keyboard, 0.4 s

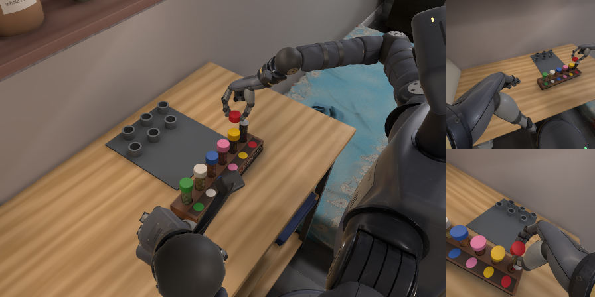R 75 755 890, -15 95 -26, -88 -1 48, 29, tips 15 24 124, 24 68 126, 7 68 125, -10 42 57, -22 42 51. L -23 544 340, 36 86 38, 81 -8 -58, 96, tips 15 12 123, 21 -106 124, 4 -106 125, -13 -107 122, -28 -104 102. Base. Camera 907, 4 71 70, 100 -5 0

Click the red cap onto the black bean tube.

R> d24 f7 w2 q1 x15 ring 0 1 -1
